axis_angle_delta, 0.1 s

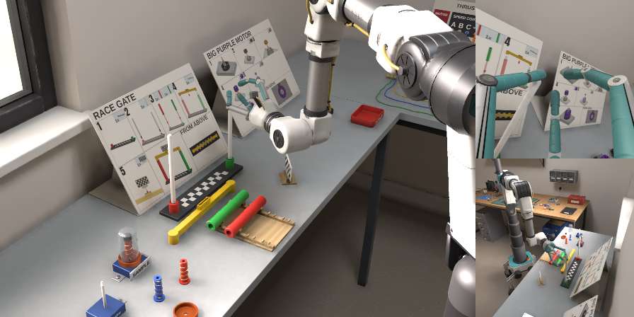R 148 -889 249, 15 -99 0, -99 -15 0, 31, tips 0 -22 200, 19 11 200, -19 11 200. Base. Camera 631 589 957, -27 -82 -51, -95 31 1

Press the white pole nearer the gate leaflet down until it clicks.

position: 0.0 0.1 -0.8; rotation: 0.94 0.28 0.19 0.1; gripper: 3.1; thumb: 0.0 -0.1 0.0; index: 0.0 0.0 0.0; middle: 0.0 0.0 0.0
base: 0.0 0.0 0.0
